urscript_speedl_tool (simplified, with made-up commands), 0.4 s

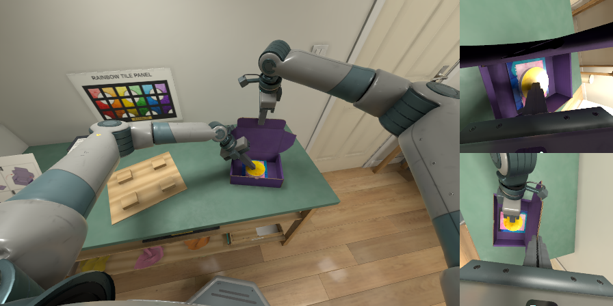R 129 392 560, 3 97 26, 9 -26 96, 2. L 109 608 497, 62 78 -5, 78 -62 -7, 0. Base. Head 9 46. Camera 656, 0 72 69, 100 0 0

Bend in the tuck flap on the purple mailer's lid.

right: speedl(in_tool([0.000, -0.033, 0.006, -0.70, 0.01, -0.02]), a=5)
right: rq_move(255)
left: speedl(in_tool([0.000, 0.000, 0.000, 0.00, 0.00, 0.00]), a=5)
left: rq_move(255)
set_base([0.000, 0.000, 0.000])
set_head([0.00, 0.00])
